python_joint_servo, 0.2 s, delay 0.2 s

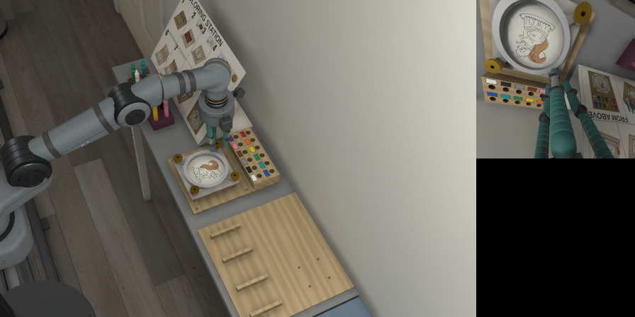R joints -22 20 66 31 -28 98 90, 726 81 918, 3 2 -100, -88 47 -2, 33. Torso joints 742. Base. Camera 299 -895 2295, 27 53 -81, 91 -41 4
arm.servo_j([-0.384, 0.354, 1.147, 0.543, -0.497, 1.702, 1.565])
arm.gripper.move(0.033)
torso.move(0.742)
base.move(0.000, 0.000, 0.000)

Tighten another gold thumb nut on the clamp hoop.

arm.servo_j([-0.279, 0.220, 1.102, 0.637, -0.468, 1.636, 0.646])
